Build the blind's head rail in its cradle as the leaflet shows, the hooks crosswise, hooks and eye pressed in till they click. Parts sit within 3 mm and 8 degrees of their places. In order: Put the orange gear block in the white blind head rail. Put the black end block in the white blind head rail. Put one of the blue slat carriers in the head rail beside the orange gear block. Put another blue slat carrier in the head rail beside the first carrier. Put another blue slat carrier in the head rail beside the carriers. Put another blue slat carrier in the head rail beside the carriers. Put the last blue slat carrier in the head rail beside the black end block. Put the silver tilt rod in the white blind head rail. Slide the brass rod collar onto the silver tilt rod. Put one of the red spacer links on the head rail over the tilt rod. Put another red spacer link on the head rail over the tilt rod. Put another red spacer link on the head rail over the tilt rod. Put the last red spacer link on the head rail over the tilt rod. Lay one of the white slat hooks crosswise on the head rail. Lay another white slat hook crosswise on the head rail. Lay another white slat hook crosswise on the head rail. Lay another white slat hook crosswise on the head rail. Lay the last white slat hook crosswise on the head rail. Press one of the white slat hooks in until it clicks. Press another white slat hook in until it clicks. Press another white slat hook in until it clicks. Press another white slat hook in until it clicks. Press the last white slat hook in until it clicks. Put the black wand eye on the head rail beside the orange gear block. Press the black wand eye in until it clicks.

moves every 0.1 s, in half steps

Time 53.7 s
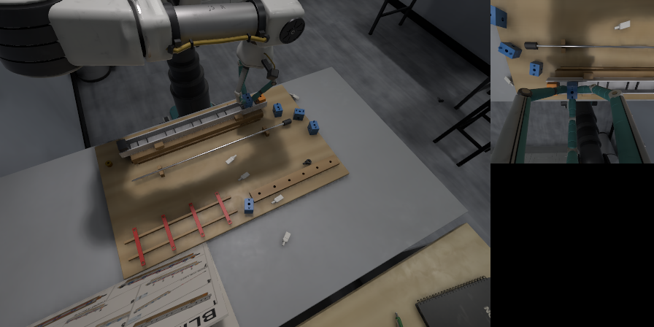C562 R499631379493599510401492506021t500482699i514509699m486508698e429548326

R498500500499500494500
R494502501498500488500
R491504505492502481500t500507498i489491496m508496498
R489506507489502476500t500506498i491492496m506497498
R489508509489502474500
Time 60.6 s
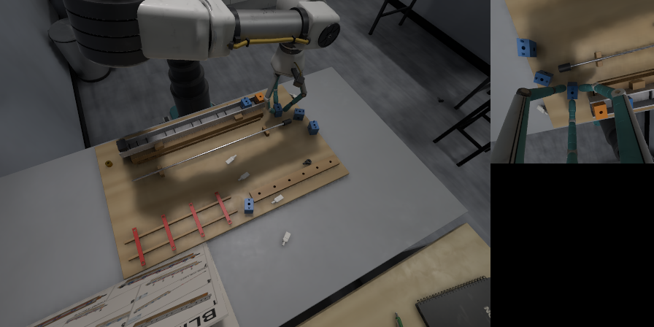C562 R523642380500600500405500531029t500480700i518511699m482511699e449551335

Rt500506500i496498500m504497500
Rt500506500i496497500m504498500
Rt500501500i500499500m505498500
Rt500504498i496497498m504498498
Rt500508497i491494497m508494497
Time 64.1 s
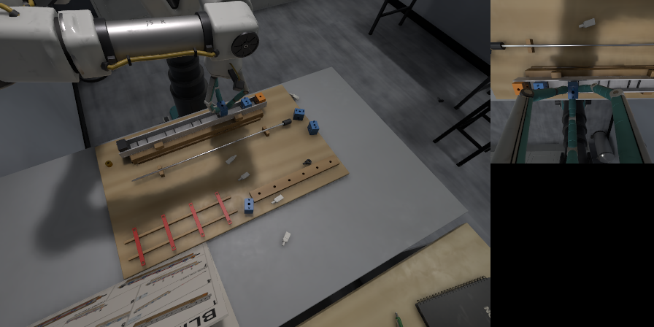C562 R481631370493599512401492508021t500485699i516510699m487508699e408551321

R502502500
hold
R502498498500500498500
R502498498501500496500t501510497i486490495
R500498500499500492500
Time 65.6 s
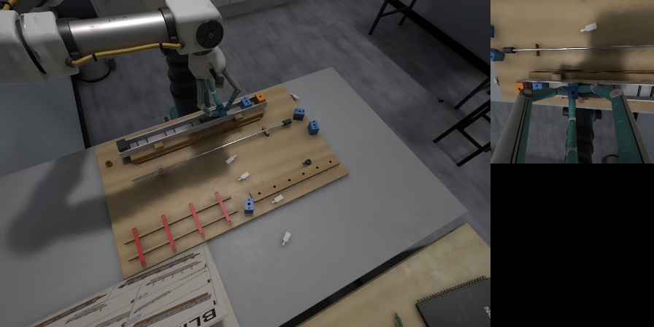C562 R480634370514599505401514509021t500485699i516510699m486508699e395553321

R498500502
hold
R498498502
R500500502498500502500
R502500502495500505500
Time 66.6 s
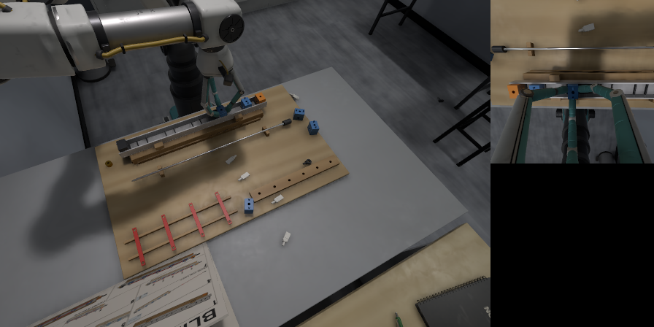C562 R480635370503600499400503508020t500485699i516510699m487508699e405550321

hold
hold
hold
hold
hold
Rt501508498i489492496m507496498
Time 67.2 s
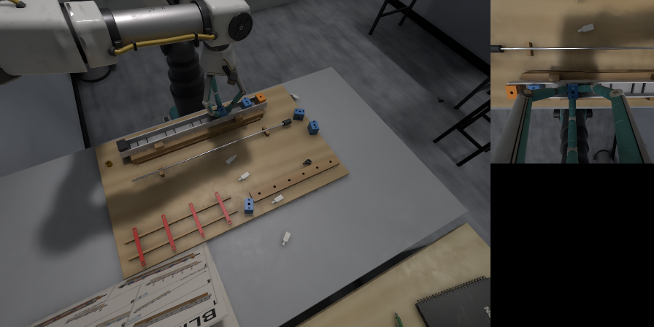C562 R481635371500600498400500508020t500484699i516510699m487508698e409549322

Rt500503499i496497499m502499499
Rt500499500i501500500m499500500
Rt500499500i501501500m499501500
Rt500498500i501501500m499501500
Rt500498500i502501500m498501500
Rt500494500i504502500m496502500
Rm495502501
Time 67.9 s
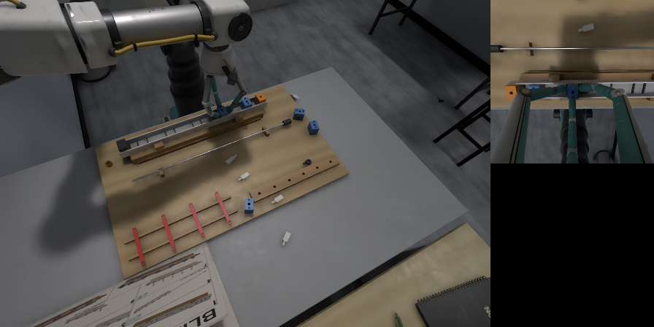C562 R481636371500600498400501508029t500480699i520512699m483510699e409549322

Rt500496500i501501500m496502501
hold
hold
hold
R502476502e490484501
R506456503500498500500e492474503
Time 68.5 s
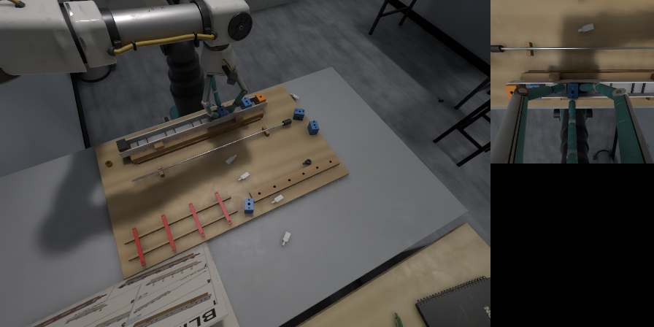C562 R481635371500600498400501508035t500476699i521513699m480512700e409549322

R528440506500488500500e507468505
R553440509500474500500e537472511
R591456512502456502500
R619474515502440502500
R637490517502432502500
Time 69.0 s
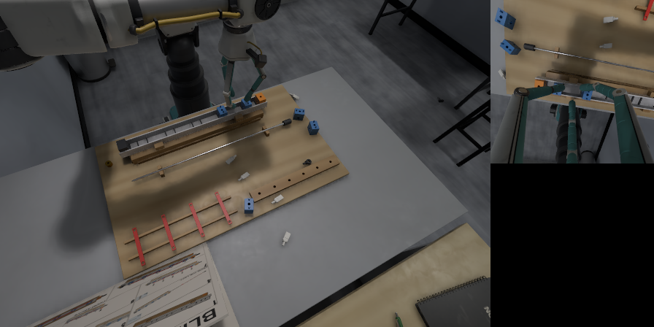C562 R494626372500600499401500484035t500476699i521513699m480512700e419544324

R645502518500428500500
R647508519500426500500
R647510519500426498500
R641516518500428498500
R633522517500432498500
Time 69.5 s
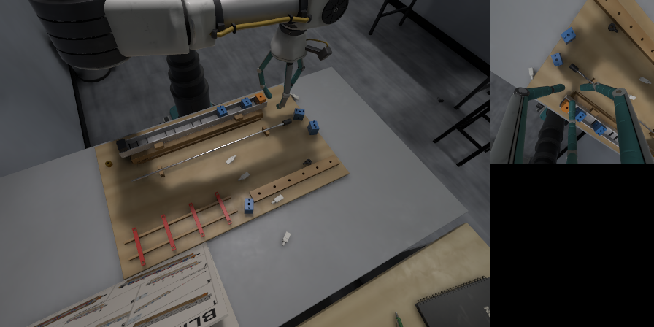C562 R523628374499600500420499439035t500476699i521513699m480512700e443549332

R611522516500442498500
R585520513500454498500
R553512509500472498500
hold
R510502503
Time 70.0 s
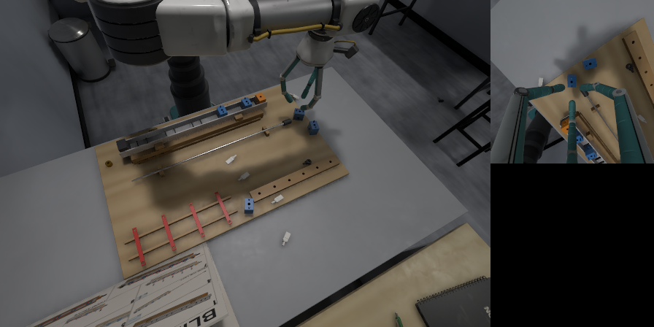C562 R537631376500600500438500422035t500476699i521513699m480512700e456553339

R502500502498498500500
hold
hold
R506514503
R510530503
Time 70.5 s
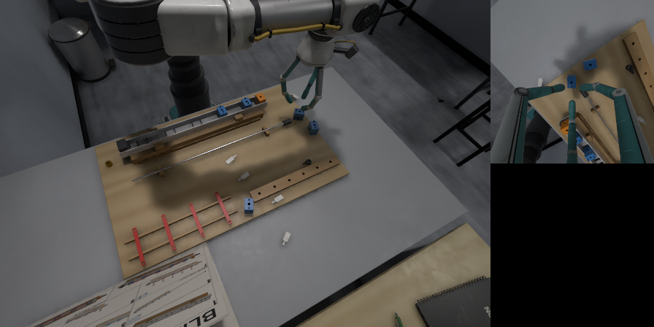C562 R537632376500600499438499421035t500476699i521513699m480512700e456553339

R514544504500498500500
R512548502
R510546501
R506542501
R502528502
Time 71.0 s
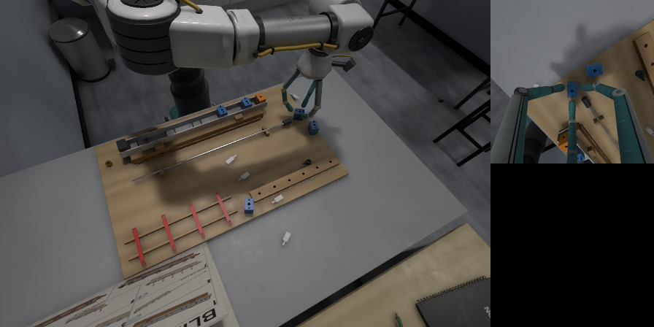C562 R539641376500600500439499421035t500476699i521513699m480512700e458559340

hold
hold
hold
hold
Rt500505500i496497500m504498500
hold
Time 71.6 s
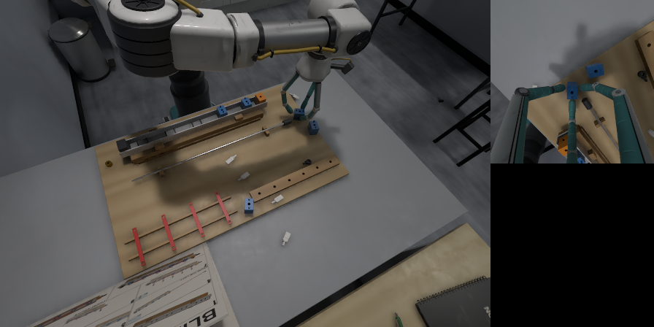C562 R539642376500600500439500421030t500479699i519511699m481511700e458560340

Rt500505500i496497500m505498500
Rt500505500i496497500m504497500
Rt500505500i496497500m504497500
Rt500501500i499499500m501499500
Rt500505498i493496497m507496497
R502500502t500509496i488493495m512493495
Rt500512496i485491494m514492494
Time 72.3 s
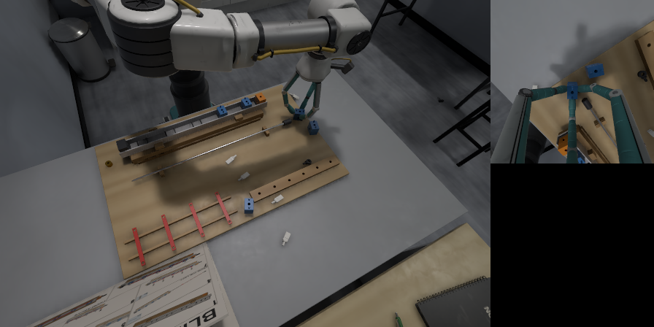C562 R539642376500600500439500421022t500483699i515509699m486508699e458560340

Rm513493495
R500486502t500510497
R498464502500502500500
R482444500502508500500
R456430494502518500500
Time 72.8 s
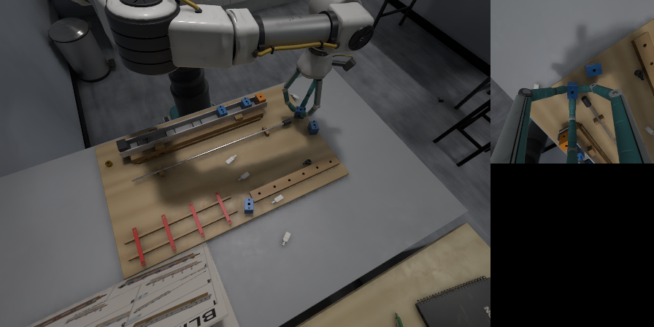C562 R538639376500600500438500421021t500483699i515509699m486508699e458558339

R425428486504530502500e435456459
R396432477506542503500
R376442474507548505500
R362456473507552507500
R356468472507554509500
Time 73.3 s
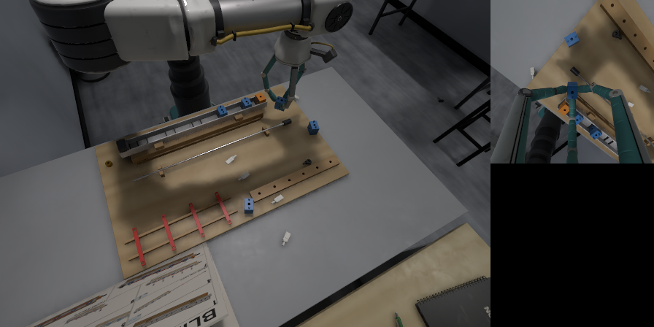C562 R519627372499600503420501440021t500483699i515509699m486508699e440550330

R354476471507554509500
R355478469507554509500
R356478472507552509500i487490495e357492468
R356482472507552511500e356488478
R356490472505552511500e353496485
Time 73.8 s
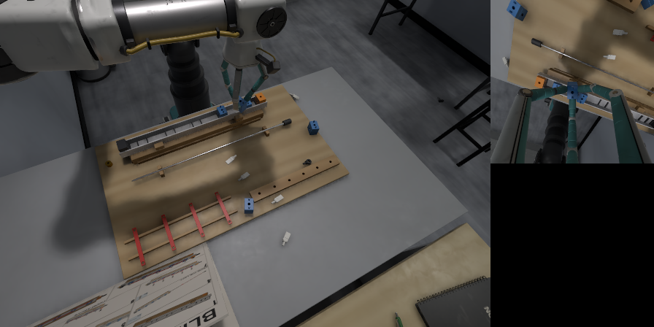C562 R490622366497600509404499473021t500483699i515509699m487508699e413548322

R358502474505552511500e352504493
R366514475505550511500
R390526480505542511500
R423536486503530508500
R458536495
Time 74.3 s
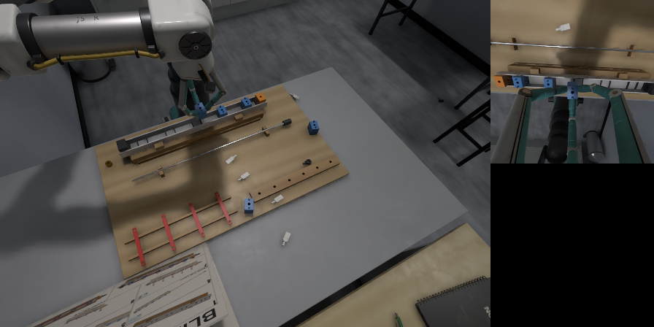C562 R466625362494599514400494504021t500483699i515509699m487508699e387550322

R482524498
R496512501
hold
hold
hold
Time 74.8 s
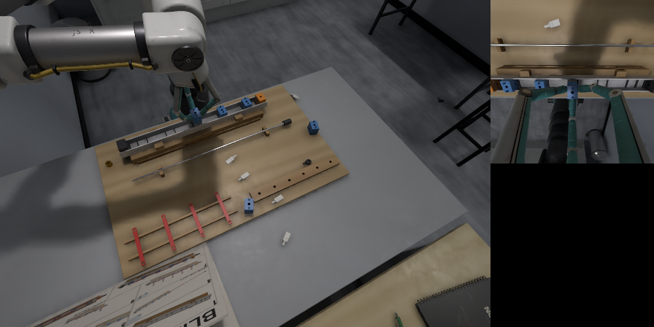C562 R463629361493599514400492506021t500483699i515509699m487508699e385552322

R501502504496500503500
R501506506494502503500
R501510506492502503500
R501512506
hold
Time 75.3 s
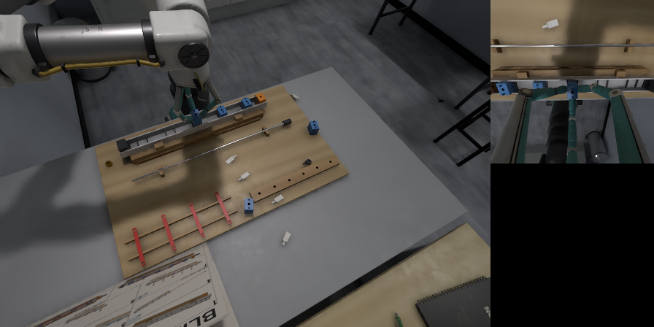C562 R463631362492599511401491508021t500483699i515509699m487508699e387552322

R502506502
R502502500
R502500498
R502498498
R502498498500500498500
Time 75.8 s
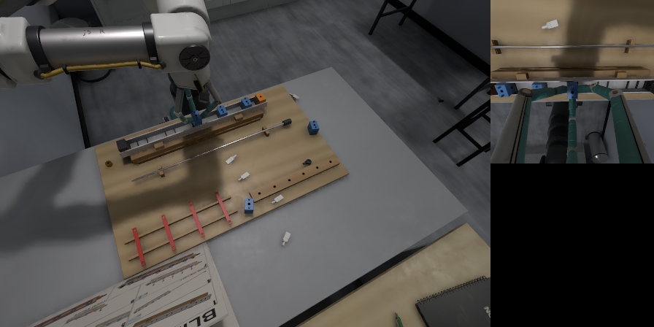C562 R463631361492599510401491508021t500483699i516509699m487508699e387552322

R500500500499500494500
R496500503498500488500i486490494m511493496
R491504505492500481500
R489506507491502477500
R489508509489502476500
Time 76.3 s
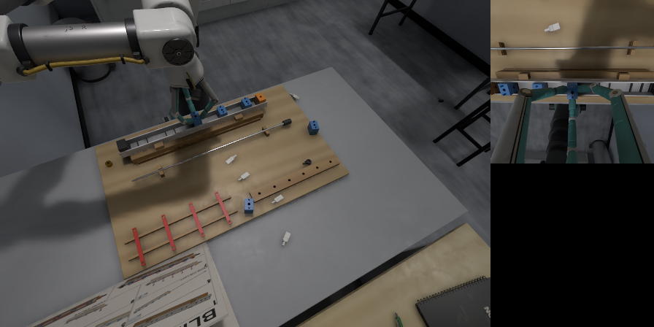C562 R463632361502600507400502508021t500483699i515509699m486508699e381553323

R489508509491502479500
R491510507494500483500
R495510505496500487500
R498508504499500492500
hold
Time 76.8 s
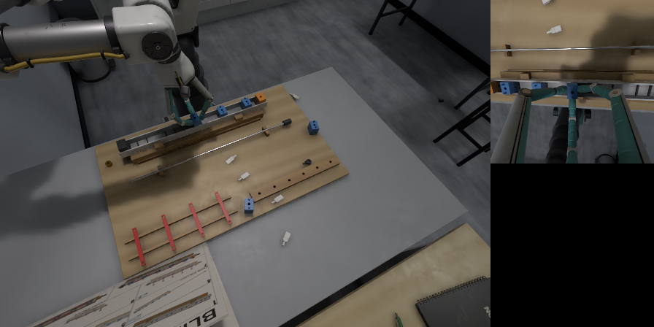C562 R462634362512599503401512508021t500483699i515509699m486508699e373555324

R498502502
hold
R498500502
hold
R500498502498500504500
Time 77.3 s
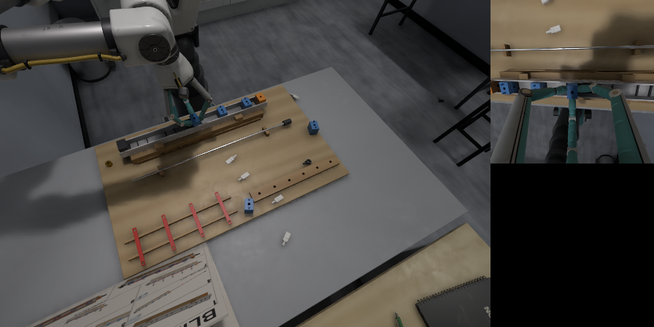C562 R462635362513599504401512508021t500483699i515509699m487508699e371556325

R502498502497500506500
R505500505494500513500
R509502505492500517500e562480490
R511504507489500521500
R511506507489500521500
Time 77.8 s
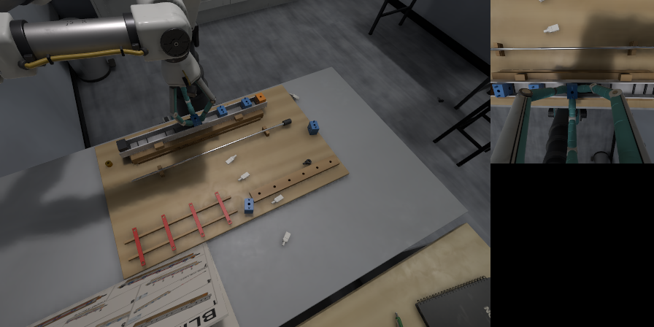C562 R462635362503600499400503508021t500483699i515508699m486508699e380553323

hold
R505502505495500507500
hold
R502500502
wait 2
Rt500505499i493495498m505497499
Rt500501500i500500501m501500500
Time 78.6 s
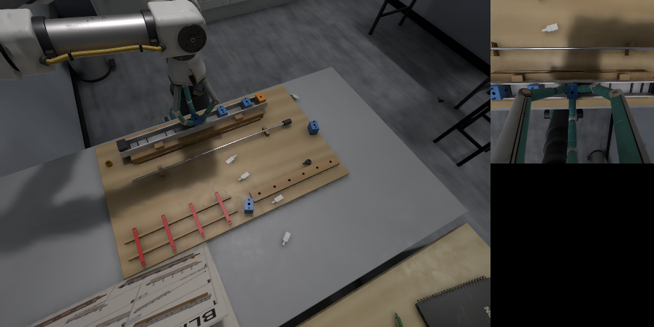C562 R463636362499600497400499508023t500482699i517509700m486509699e387551322

Rt500499500i501500500m499500500
Rt500498500i501501500m499501500
Rt500498500i501501499m498501500
Rt500497500i502501500m497501500
Rt500496500i504502500m494503500
hold
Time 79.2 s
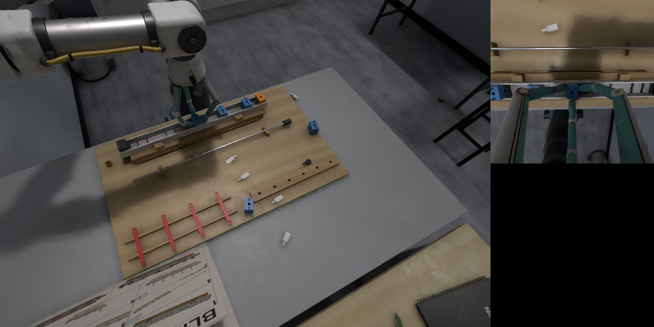C562 R463636362499600497400499508032t500477699i520511699m481511699e387551322

Rt500498500
hold
hold
Rm500500501
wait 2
R502476502
R504456499
R517446478500506500500
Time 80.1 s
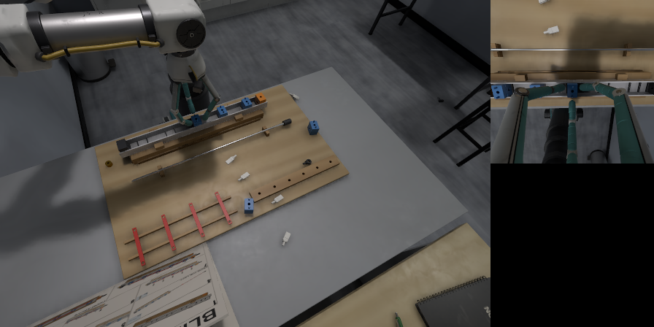C562 R463632362499600497400499508035t500476699i521512700m479512700e387550322

R532454454500512500500
R552472424500518500500
R567488402502522500500e516498498
R575500387502526498500
R580504379500528498500
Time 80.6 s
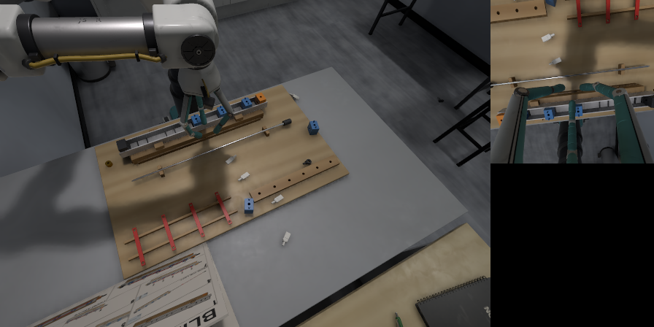C562 R474628345499600498402499521035t500476699i521512700m479512700e389548322

R580506379500528498500
R580506379500528498500
R580506379500526498500
R580506379500526498500
R579506383498526498500
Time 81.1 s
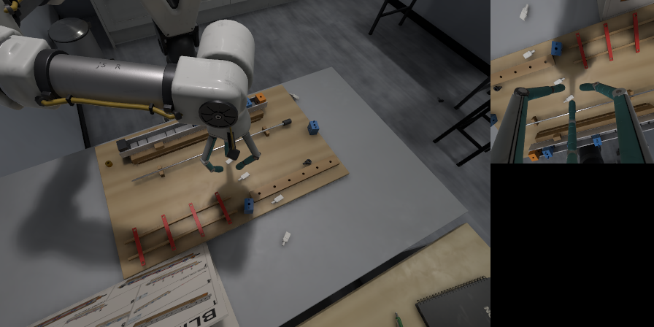C562 R489630320499600500408499539035t500476699i521512700m479512700e400551321

R575506388498526498500
R562504407498522498500
R549502428498516498500
R530500457498510498500
R515500480
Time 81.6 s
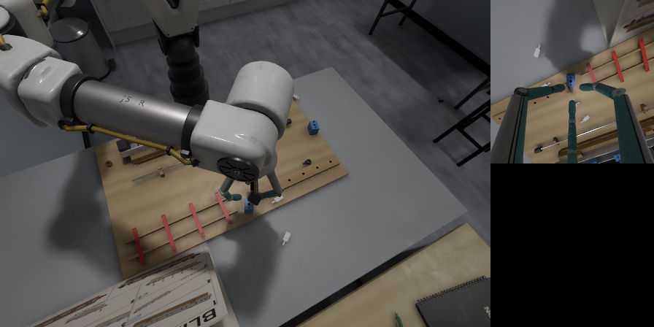C562 R499631304500600500413499550035t500476699i521512700m479512700e412554321

hold
R502498500
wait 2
R502512498
R503528494500502500500e506512499
R503544492
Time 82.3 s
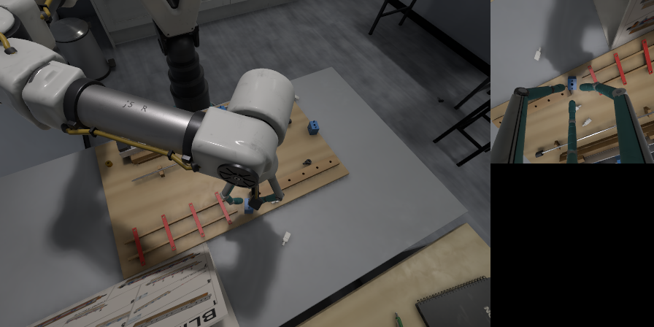C562 R500634303500600500414500551035t500476699i521512700m479512700e412555321

R503548492
R501546494
R500540498
R500526502
R502514502
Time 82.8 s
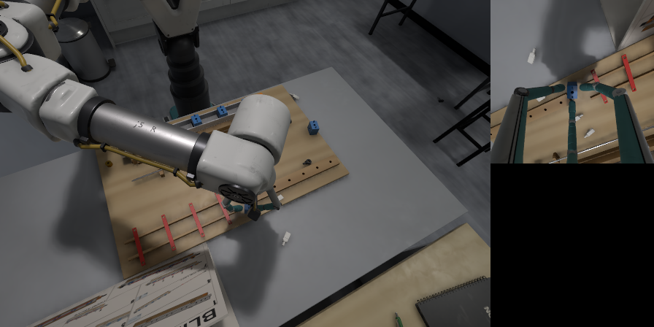C562 R500642302500600500414500551035t500476699i521512700m479512700e413559321

hold
hold
hold
Rt500502500i497499500m503498500
Rt500504500i496498500m505497500
Rt500504500i496498500m505497500
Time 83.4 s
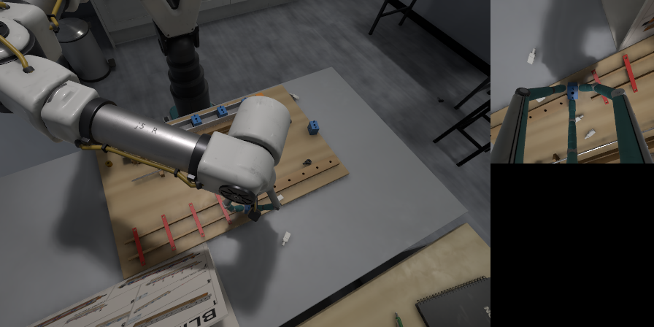C562 R500642302500600500414500551028t500479699i518511699m483510700e413559321

Rt500504500i496497500m505497500
R499498504t500504500i496497500m505497500
Rt500504500i496497500m505497500
Rt500502499i496498498m504498498
Rt500506498i491495496m509495496
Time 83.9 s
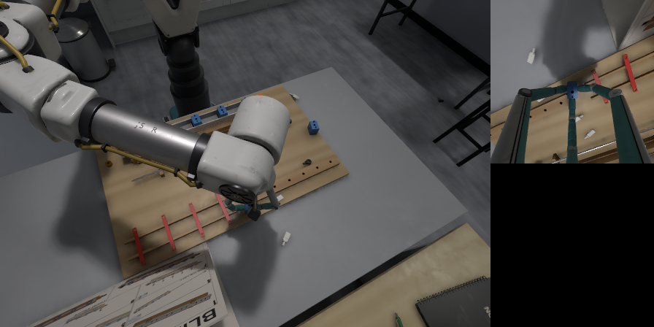C562 R500642302500600500414500551023t500481699i516509700m486508700e413559321

Rt500510496i486492494m514492494
Rt500511497i486492495
R502494502t500510497
R500476502
R495456507
